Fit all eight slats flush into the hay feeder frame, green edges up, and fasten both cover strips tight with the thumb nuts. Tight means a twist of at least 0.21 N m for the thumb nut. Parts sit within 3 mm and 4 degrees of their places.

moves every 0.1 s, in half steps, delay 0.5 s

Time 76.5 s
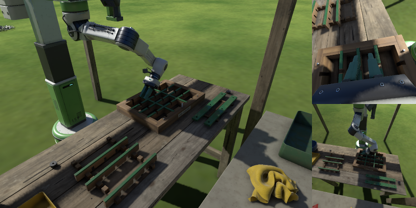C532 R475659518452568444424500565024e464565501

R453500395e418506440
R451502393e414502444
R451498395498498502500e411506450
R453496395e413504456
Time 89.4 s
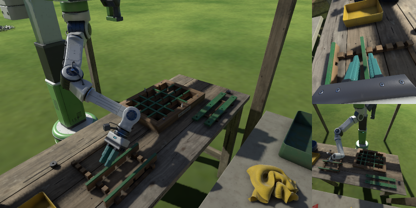C532 R442669400452564440422500562024e398601471

hold
hold
hold
R500500500500500500476
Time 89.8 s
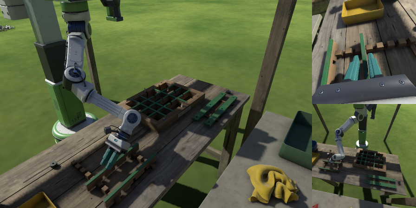C532 R442674400452564440422500562024e401604473

hold
hold
hold
hold
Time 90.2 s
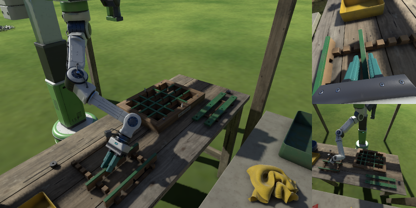C532 R442677400452564439422500562024e402604473

hold
hold
hold
hold
hold
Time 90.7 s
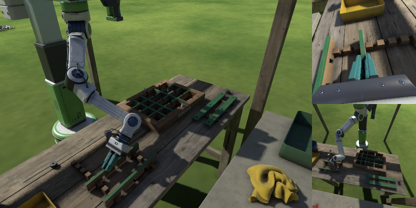C532 R442677400452563439422500562012e402604473

R500472500
R502440502502498500500
R505410510500492500500
R514408525500484500500
R529426550500476500500e451460483
R543450575500472500500e467474490
R550474592502470500500e480492497
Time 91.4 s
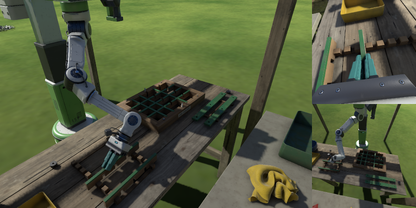C532 R442673400452563439421500562011e401604473

R552490596502470500500e492500499
R554498598500470500500e500506502
R556500598500470500500e510506503
R556502600502470500500e518508503
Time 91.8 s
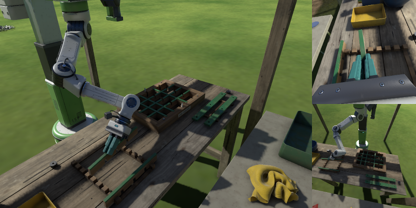C532 R447657408461564434414500551011e392595469

R556500598502470500500e522508503
R554500600502470500500e528508504
R554500598500470500500
R554502600500470500500
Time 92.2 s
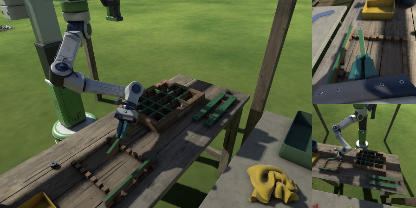C532 R457655428477564427405500531011e389594468

R554500600502470500500
R554500600502468500500
R554500600502468500500
R554500600502470500500
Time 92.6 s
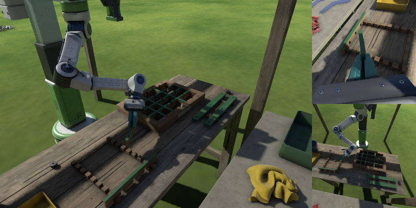C532 R469655448493565424400500509011e393596469

R554500600500470500500
R554498600500470500500
R553498602502470500500e565504522
R553500602502470500500e567500524
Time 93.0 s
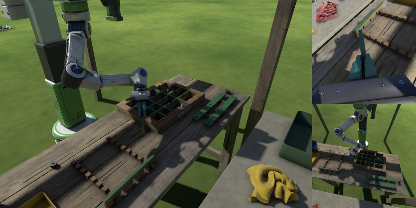C532 R482655472512565425401500484011e404598471

R553500602502470500500
R553500602502468500500
R553500602500468500500
R551500602500470500500
